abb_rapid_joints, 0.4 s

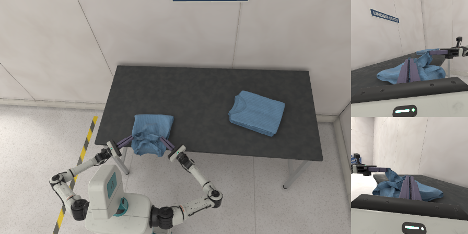R joints 54 59 -79 97 -136 -27 24, 588 -128 899, 62 77 13, 78 -63 0, 4. L joints 58 55 -83 98 -128 -25 16, 584 91 898, 60 -79 12, -79 -61 0, 5. Torso joints 236. Base. Camera -195 -459 2553, 50 13 -86, 10 -99 -9
T_ROB_R: MoveAbsJ [54.5,58.6,-79.0,97.3,-135.9,-26.7,23.9], vmax, fine, tool0;
T_ROB_R: g_MoveTo 4.1;
T_ROB_L: MoveAbsJ [57.9,55.2,-83.4,98.5,-128.5,-24.9,16.4], vmax, fine, tool0;
T_ROB_L: g_MoveTo 5.3;
Set_torso [236.0];
Set_base [0.0,0.0,0.0];

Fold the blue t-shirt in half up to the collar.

T_ROB_R: MoveAbsJ [44.5,59.4,-73.5,98.9,-130.2,-32.5,13.5], vmax, fine, tool0;
T_ROB_R: g_MoveTo 2.3;
T_ROB_L: MoveAbsJ [47.1,55.5,-76.6,99.9,-125.6,-30.0,7.5], vmax, fine, tool0;
T_ROB_L: g_MoveTo 3.2;
Set_base [0.1,0.0,0.0];
